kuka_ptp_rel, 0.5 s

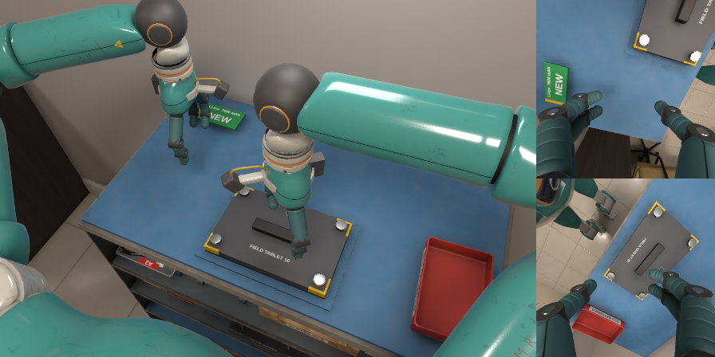R joints 152 57 -87 115 127 -86 49, 365 -40 176, -1 0 -100, 78 63 -1, 72, tips 0 -49 146, 12 40 147, -12 40 147. L joints 131 76 -77 106 -69 98 -107, 484 199 147, 0 0 -100, -98 -21 0, 72, tips 0 49 146, 12 -40 147, -12 -40 147. Torso joints 357. Base. Camera 64 -163 700, 55 27 -79, 41 -91 -4

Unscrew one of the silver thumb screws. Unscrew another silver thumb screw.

R: PTP_REL {A1 -1.20, A2 2.23, A3 -2.84, A4 4.93, A5 -2.53, A6 3.73, A7 26.52}
R: GRIP(48.9)
R: SET_thumb({thumb_x 0.0, thumb_y 7.7, thumb_z -0.9})
R: SET_index({index_x 0.0, index_y -5.3, index_z -0.9})
R: SET_middle({middle_x 0.0, middle_y -5.3, middle_z -0.9})
L: PTP_REL {A1 -1.47, A2 -3.43, A3 -0.17, A4 1.53, A5 -1.51, A6 -2.46, A7 -12.94}
L: GRIP(50.6)
L: SET_thumb({thumb_x 0.0, thumb_y -6.8, thumb_z -1.0})
L: SET_index({index_x 0.0, index_y 5.3, index_z -0.9})
L: SET_middle({middle_x 0.0, middle_y 5.3, middle_z -0.9})
SET_torso({t1 1.2})
